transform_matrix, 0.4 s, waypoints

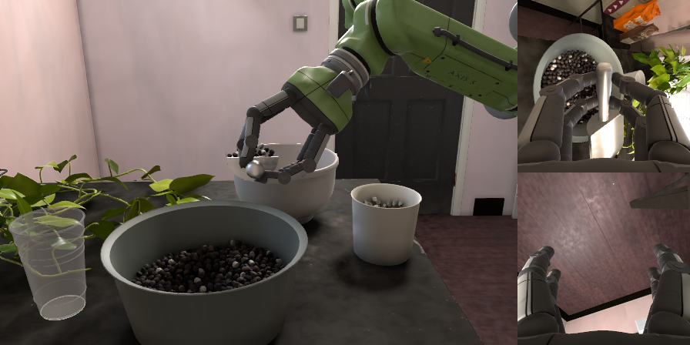R 291 -625 1081, 0 0 -100, 71 71 0, 126, tips 18 -74 147, 18 74 147, -18 74 147, -18 -74 147. L 804 82 1135, 76 11 -64, 63 -36 69, 15, tips 19 16 146, 18 -15 145, -18 -13 145, -18 13 145. Camera 966 626 1318, -27 -91 -32, -95 30 -2
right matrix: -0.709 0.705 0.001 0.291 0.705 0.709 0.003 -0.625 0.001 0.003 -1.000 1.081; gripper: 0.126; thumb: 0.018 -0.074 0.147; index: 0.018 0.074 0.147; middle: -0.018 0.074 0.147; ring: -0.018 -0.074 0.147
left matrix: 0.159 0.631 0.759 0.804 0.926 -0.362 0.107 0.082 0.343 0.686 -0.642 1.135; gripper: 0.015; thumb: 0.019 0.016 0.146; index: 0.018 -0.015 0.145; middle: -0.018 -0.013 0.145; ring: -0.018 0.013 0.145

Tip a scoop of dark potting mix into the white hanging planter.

right matrix: -0.716 0.699 0.001 0.290 0.699 0.716 0.002 -0.625 0.001 0.002 -1.000 1.081
left matrix: 0.235 0.600 0.765 0.771 0.912 -0.408 0.040 0.016 0.335 0.689 -0.643 1.138; gripper: 0.000; thumb: 0.019 -0.010 0.134; index: 0.018 0.022 0.122; middle: -0.019 0.024 0.121; ring: -0.018 -0.022 0.124
